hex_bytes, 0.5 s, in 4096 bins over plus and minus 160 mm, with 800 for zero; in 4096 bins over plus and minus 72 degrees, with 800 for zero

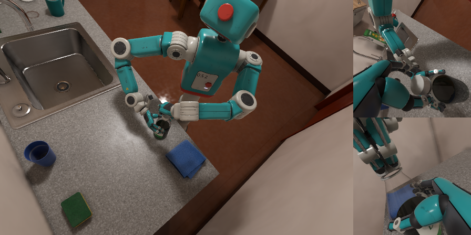R 101 678 358, 97 22 -9, -9 0 -100, 59, tips 10 -6 81, 15 65 84, 3 61 84, -8 62 81, -19 61 71. L 96 607 363, 0 100 0, 71 0 -71, 42, tips 11 -5 82, 15 -56 83, 4 -56 83, -6 -27 42, -14 -26 37. Camera 787, 19 85 50, 98 -22 0

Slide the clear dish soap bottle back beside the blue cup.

8027FF8058008008004DF80080080080080080080080080080080080080080080080580E7FC7FA8052C46407FA7CF7FE7FF8248018078217FC8008008007FB80180F
